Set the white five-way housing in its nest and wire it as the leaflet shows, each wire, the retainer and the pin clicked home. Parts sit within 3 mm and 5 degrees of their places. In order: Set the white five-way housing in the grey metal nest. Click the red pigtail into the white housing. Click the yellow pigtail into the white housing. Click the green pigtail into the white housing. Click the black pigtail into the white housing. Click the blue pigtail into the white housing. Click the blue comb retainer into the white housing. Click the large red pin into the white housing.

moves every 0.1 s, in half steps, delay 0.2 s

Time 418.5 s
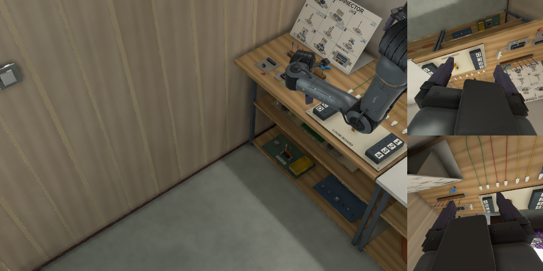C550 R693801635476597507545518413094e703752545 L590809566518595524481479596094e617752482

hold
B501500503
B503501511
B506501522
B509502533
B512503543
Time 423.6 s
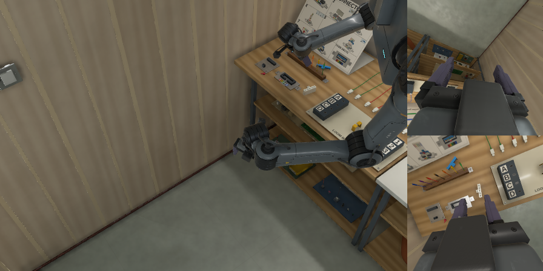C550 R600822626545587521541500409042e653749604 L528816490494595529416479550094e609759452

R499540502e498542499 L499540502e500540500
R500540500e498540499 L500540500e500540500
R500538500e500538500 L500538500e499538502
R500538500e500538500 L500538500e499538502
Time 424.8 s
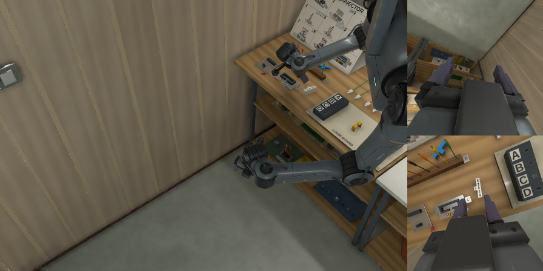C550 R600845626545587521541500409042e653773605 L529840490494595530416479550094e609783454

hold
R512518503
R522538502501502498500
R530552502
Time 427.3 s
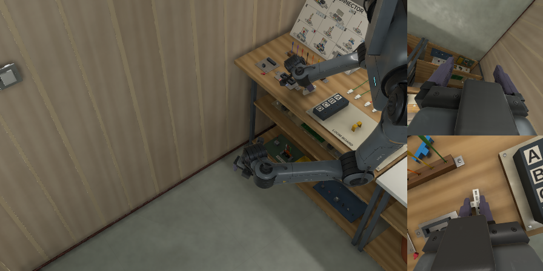C550 R611862629546586520541500409022e655780589 L528840489494595529416479550094e609783453

R469486522485446510500
R468492526488436511500
R470496527491432510500
R470496525493432510500
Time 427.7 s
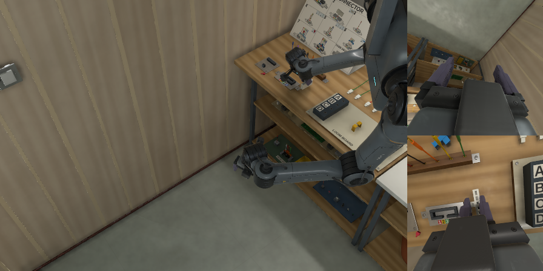C550 R606857633535590524564496423022e659780586 L528840489494595529416479550094e609783453

R470496525497432510500
R471498523502432509500
R471496523504432507500
R471496523507432506500e514498473
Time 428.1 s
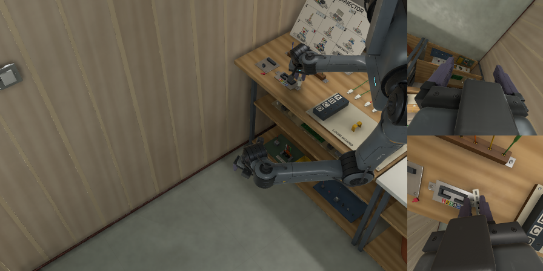C550 R600856639513594532594498466022e662782572 L528840489494595529416479550094e609783453

R470496525511432505500
R468496526513432504500
R466500526515438504500
R468506524516446502500
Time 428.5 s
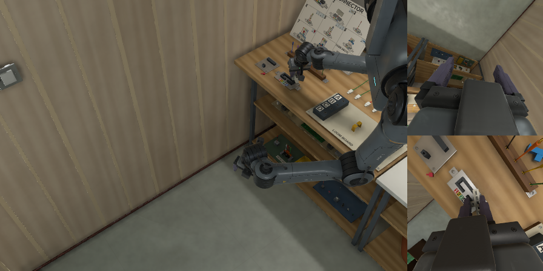C550 R593855644491592538598502518022e665782566 L528840489494595529416479550094e609783454

R481516517512464501500
R489522509506482502500
R495516503
hold
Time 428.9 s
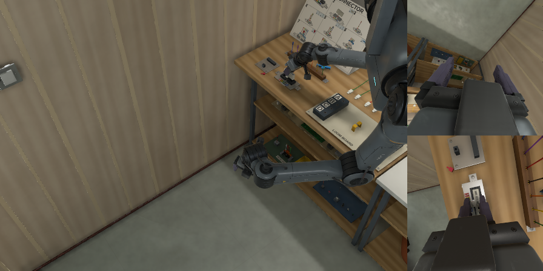C550 R587858650473587541583499556022e667781572 L528840490494595529416479550094e609783454

hold
R500500500
R500504500
R500506500502500501500
R500508500
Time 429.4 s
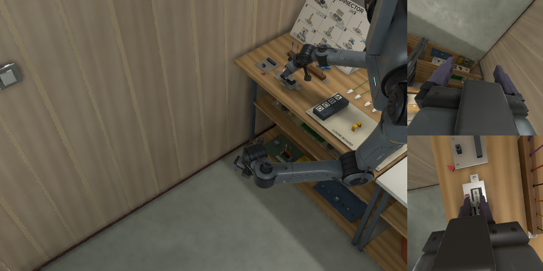C550 R586859650472587541582500557022e667781572 L528840489494595529416479550094e609783454

R502510499
R500512500
R499514502
R499510502
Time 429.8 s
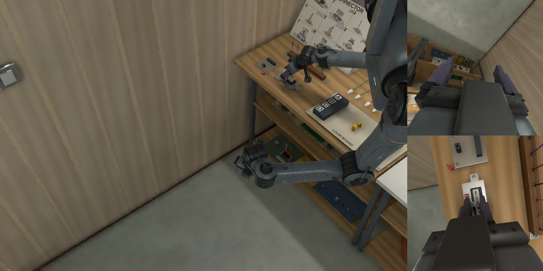C550 R587861650471586542582499557022e667781572 L529840489494595529416479550094e609783453

R499508502
hold
hold
R500500500
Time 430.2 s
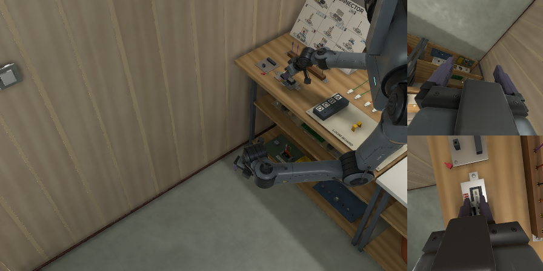C550 R586863650472587541582499557022e666781573 L528840489494595529416479550094e609783454

hold
hold
hold
R500500500500500500514
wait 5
R499498502
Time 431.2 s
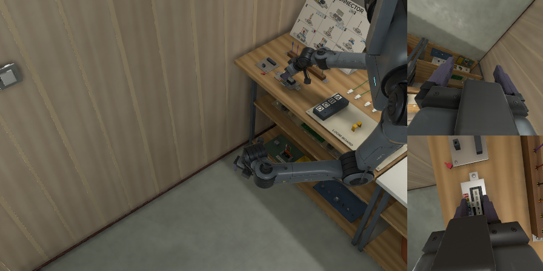C550 R586863650472587541582499557036e666781573 L528840489494595529416479550094e609783454

R503486505
R507468510
R518462524498500499500
R529464537496500499489
R541462553495500496500 L499500502
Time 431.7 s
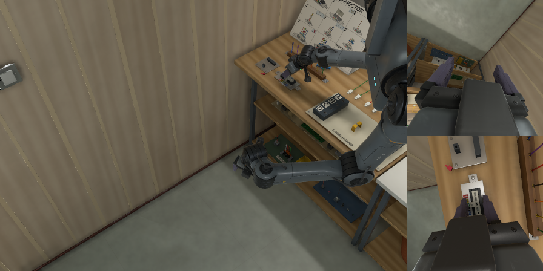C550 R587859651472586541582499557036e667781573 L528840489494595529416479550094e609783454

R550460566495500496482
R554460572495500496500
R555462570493500496500
R550466564495500496500
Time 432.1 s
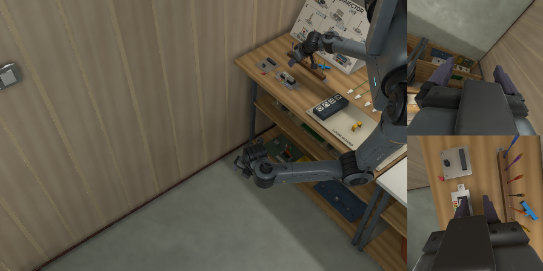C550 R596851662473588539582500557035e668780576 L528840490494595529416479550094e609783454

R544472556497500497500
R532488540497500497500
R518504524
R507508510
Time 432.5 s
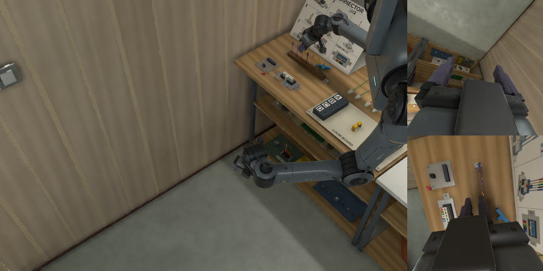C550 R607843676476590535582500557018e666779585 L528840490494595529416479550094e609783454

hold
R500502500
hold
hold
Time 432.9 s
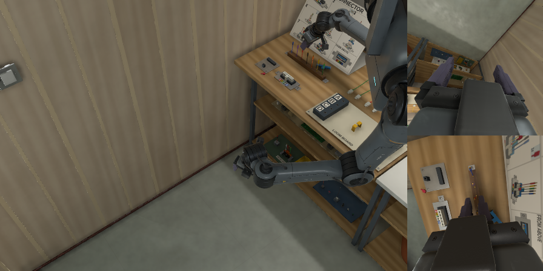C550 R610844680476591534582500557018e666778588 L528840490494595529416479550094e609783454

R500512500
R500528500
R501534498
R500532500
R500520500
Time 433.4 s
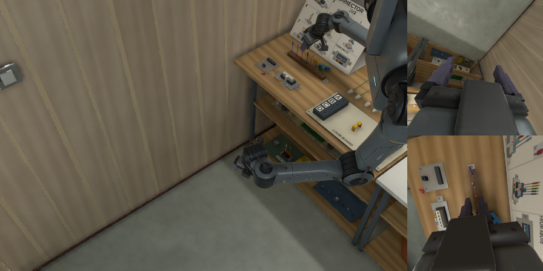C550 R610847680476591534582499557018e666778588 L528840490494595529416479550094e609783454

R500506500
hold
R500500500500500500482
hold
hold
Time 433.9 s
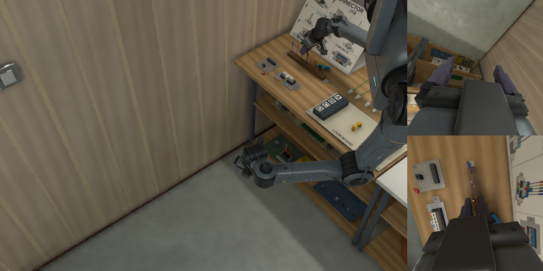C550 R610852680476591535582499557018e666778588 L528840490494595529416479550094e609783454

hold
hold
hold
R500498500
R500482500
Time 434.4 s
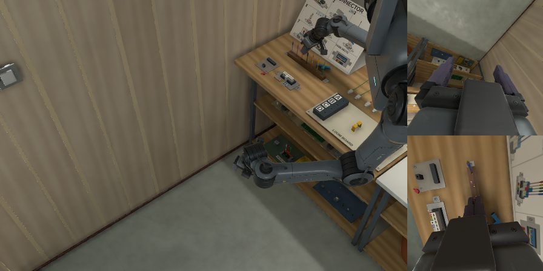C550 R610852680476591535582499557005e665778588 L528840490494595529416479550094e609783454

R501464498
R494460492
R485466481
R471476465
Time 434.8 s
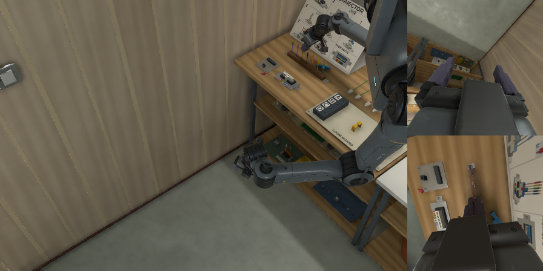C550 R609846679476591535582499557005e666778588 L528840490494595529416479550094e609783454

R458488451
R445494437
R438496426
R439500429
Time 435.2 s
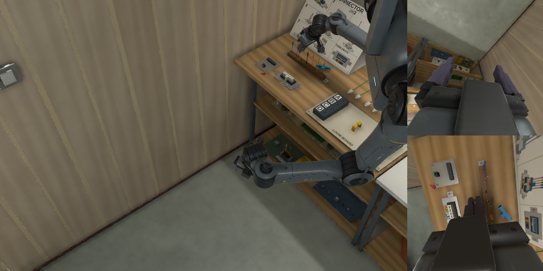C550 R602842671477591535582499557005e665779583 L528840490494595529416479550094e609783453

R445504439
R456506456
R466508472
R481506486
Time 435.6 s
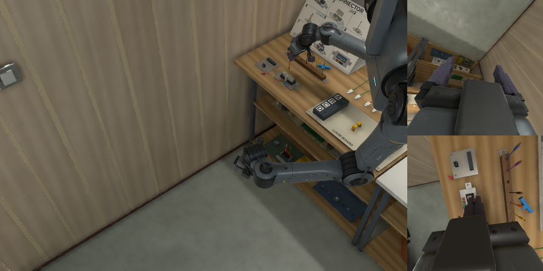C550 R589842656477591535582499557005e665781576 L528840489494595529416479550094e609783453

R493504496
hold
R500500500
hold
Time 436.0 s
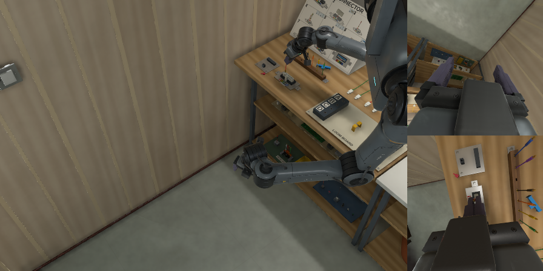C550 R586843653477591535582499557005e665781576 L528840490494595529416479550094e609783454

hold
R500504500
R500508500
R499508502
R499508502
R500510500
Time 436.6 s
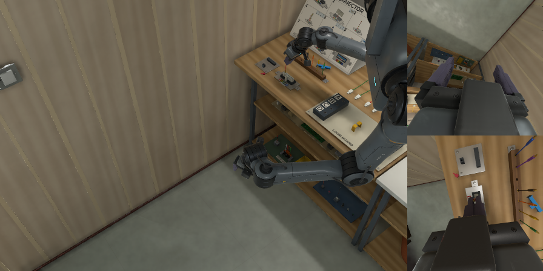C550 R586844653476591534582500557005e665781576 L528840490494595529416479550094e609783454

R502512501
R500512500
R500510500
R500508500
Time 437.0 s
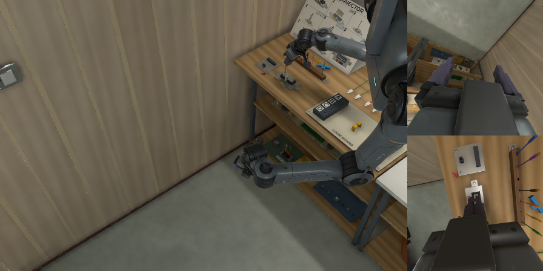C550 R586846653476591535582499557005e665781577 L528840490494595529416479550094e609783454

hold
R500502500
hold
hold
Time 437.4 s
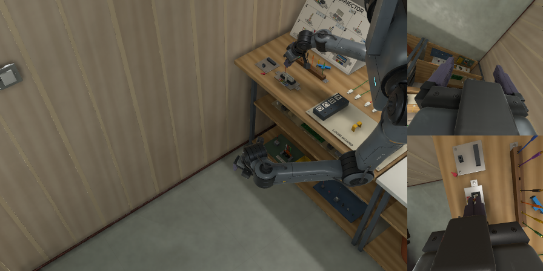C550 R586848653476591535582499557005e665781577 L528840490494595529416479550094e609783454

R501504498
R501508498
R501512496498498499500
R503514497
R504516495
R504518495497502497500
hold
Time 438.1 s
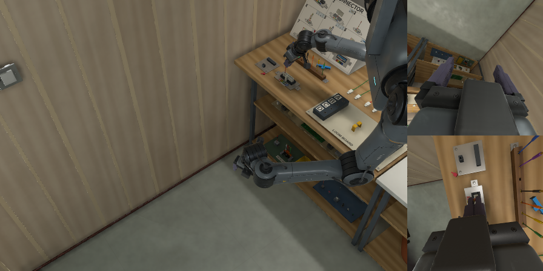C550 R586848653476591534581500558005e665781577 L528840490494595529416479550094e609783453

hold
hold
R503510497498500499500
R501504498500500500500
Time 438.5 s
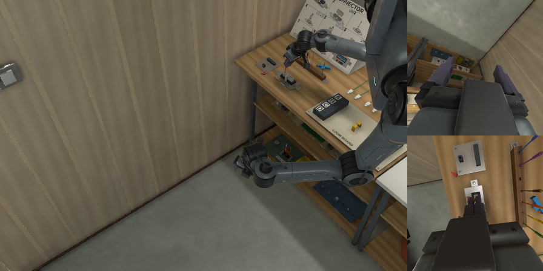C550 R585848653476591534582500557005e665781577 L528840490494595529416479550094e609783453

R500500500
R500494500
hold
hold
